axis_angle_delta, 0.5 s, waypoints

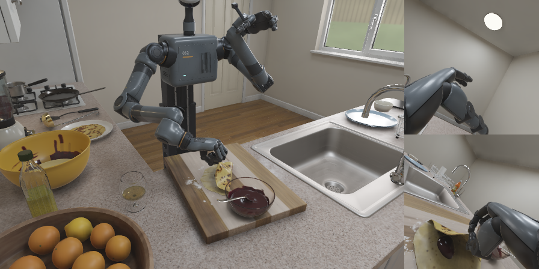R 664 -223 101, 35 38 -86, 58 63 51, 0, tips 17 36 107, 24 48 108, 6 44 67, -13 42 60. L 563 -29 549, 55 -81 -21, -81 -46 -36, 96, tips 17 13 122, 29 -106 124, 6 -107 125, -18 -107 121. Camera 1288 -694 602, -76 48 -45, 53 85 1

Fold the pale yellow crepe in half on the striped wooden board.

right position: -3.0 -3.3 -3.5; rotation: 0.74 -0.67 0.09 2.9; gripper: 0.0; thumb: 0.0 0.2 -0.1; index: 0.0 -0.3 -0.2; middle: 0.0 0.0 0.0; ring: 0.0 0.0 0.0
left position: 0.0 0.0 0.0; rotation: 0.16 -0.13 0.98 0.1
